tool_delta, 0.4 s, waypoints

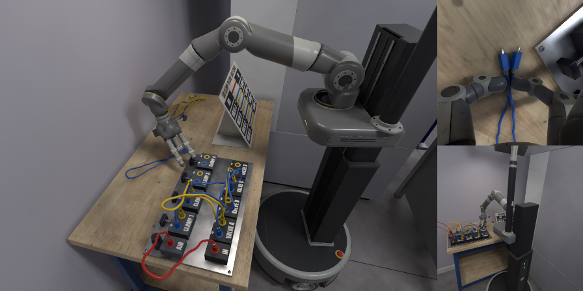R -208 729 806, 22 97 -12, 53 -22 -82, 6, tips 0 -17 156, 30 122 159, 0 12 158, -30 123 158. Base. Camera 747, -1 65 76, 100 2 0

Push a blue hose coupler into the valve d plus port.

R498498510500500500504t500500502i500503498m500504503r500501499 B500500500
